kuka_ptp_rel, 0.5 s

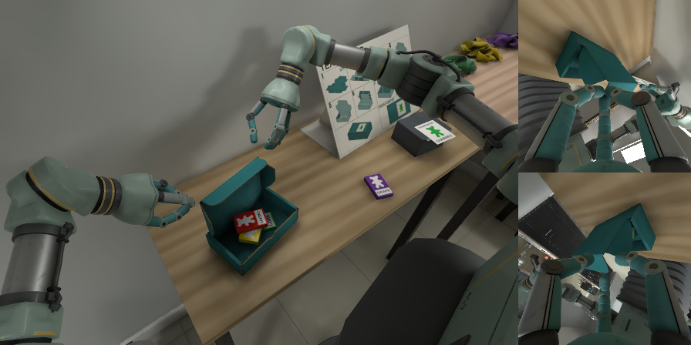R joints 89 35 -78 67 -86 102 -25, 578 -124 201, -15 68 -72, -91 -37 -17, 36, tips 0 -26 147, 23 13 146, -23 13 146. L joints 88 38 -77 74 -85 96 -14, 569 120 200, -10 -69 -72, 94 -30 16, 3, tips 0 9 147, 8 -4 146, -8 -5 147. Torso joints 362. Base. Camera 200 252 675, 49 -46 -74, -71 -70 -4

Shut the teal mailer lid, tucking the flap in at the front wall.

R: PTP_REL {A1 -1.54, A2 -0.02, A3 0.74, A4 3.50, A5 0.10, A6 -2.72, A7 3.90}
R: GRIP(36.6)
L: PTP_REL {A1 -1.56, A2 -0.41, A3 0.57, A4 3.12, A5 -0.35, A6 -3.07, A7 3.67}
L: GRIP(23.8)
L: SET_thumb({thumb_x 0.0, thumb_y 13.1, thumb_z 0.0})
L: SET_index({index_x 10.5, index_y -7.8, index_z 0.1})
L: SET_middle({middle_x -11.4, middle_y -6.2, middle_z 0.3})
